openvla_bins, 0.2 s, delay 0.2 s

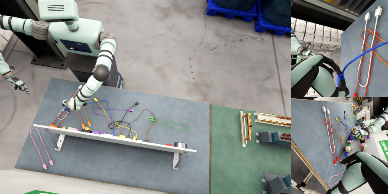R -894 -45 1161, -21 76 61, 95 31 -6, 61, tips 13 -11 103, 13 89 104, 6 37 62. L -572 84 1158, -41 62 67, 70 68 -21, 6, tips 15 -25 90, 17 -51 92, 5 -38 52. Base. Camera 1290, 6 -35 -93

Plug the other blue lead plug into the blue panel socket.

161 150 134 111 120 126 192 128 128 128 128 128 128 128 128 128 119 148 141 129 114 91 0 129 126 127 128 131 126 128 128 128 128 128 128
